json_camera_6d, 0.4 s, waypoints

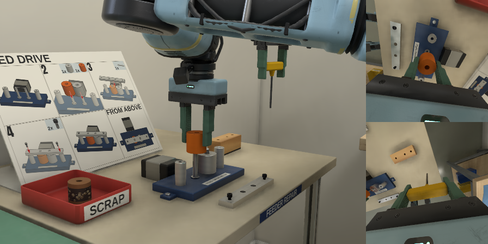R 234 -127 1103, -1 98 18, 70 -13 71, 79. L 28 33 848, -1 98 19, -81 -12 58, 40. Base. Camera 289, 0 -98 -19
{"right": {"position": [0.234, -0.127, 1.103], "rotation": [-0.717, -0.134, 0.684, 0.697, -0.126, 0.706], "gripper": 0.079}, "left": {"position": [0.028, 0.033, 0.848], "rotation": [-0.588, 0.148, -0.795, -0.809, -0.120, 0.576], "gripper": 0.040}, "base": [0.000, 0.000, 0.000]}

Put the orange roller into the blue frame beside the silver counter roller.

{"right": {"position": [0.234, -0.128, 1.102], "rotation": [-0.717, -0.134, 0.684, 0.697, -0.126, 0.706], "gripper": 0.069}, "left": {"position": [0.027, 0.039, 0.849], "rotation": [-0.588, 0.148, -0.795, -0.809, -0.121, 0.575], "gripper": 0.030}, "base": [0.000, 0.000, 0.000]}
